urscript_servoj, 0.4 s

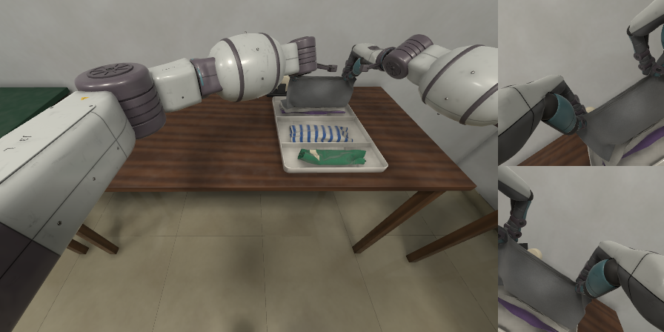R joints 108 54 -75 79 48 -30 37, 1012 -388 990, 50 6 -87, 86 9 50, 0, tips 21 49 154, 25 65 155, 6 61 155. L joints 116 7 -88 68 21 -59 75, 1009 -184 991, 50 -5 -87, -86 9 -50, 0, tips 20 -47 153, 31 -62 155, 6 -60 154. Torso joints 374. Base. Head 0 49. Camera 233 0 1321, 66 0 -75, 0 -100 0
servoj([1.8868, 0.9437, -1.3139, 1.3799, 0.8416, -0.5301, 0.6454]) # right
rq_move(255) # right
set_thumb([0.021, 0.049, 0.154]) # right
set_index([0.025, 0.065, 0.155]) # right
set_middle([0.006, 0.061, 0.155]) # right
servoj([2.0269, 0.1161, -1.5296, 1.1952, 0.3752, -1.0216, 1.3158]) # left
rq_move(255) # left
set_thumb([0.020, -0.047, 0.153]) # left
set_index([0.031, -0.062, 0.155]) # left
set_middle([0.006, -0.060, 0.154]) # left
set_torso([0.374])
set_base([0.000, 0.000, 0.0000])
set_head([0.0025, 0.8489])

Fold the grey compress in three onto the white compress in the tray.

servoj([1.8789, 0.9090, -1.3176, 1.3190, 0.8528, -0.5016, 0.6198]) # right
set_thumb([0.024, 0.076, 0.143]) # right
set_index([0.028, 0.046, 0.148]) # right
set_middle([0.007, 0.052, 0.150]) # right
servoj([2.0210, 0.0934, -1.5469, 1.1280, 0.3746, -0.9734, 1.3175]) # left
set_thumb([0.022, -0.057, 0.150]) # left
set_index([0.030, -0.053, 0.151]) # left
set_middle([0.006, -0.056, 0.153]) # left
set_base([0.000, 0.000, 0.0001])
set_head([0.0037, 0.8479])
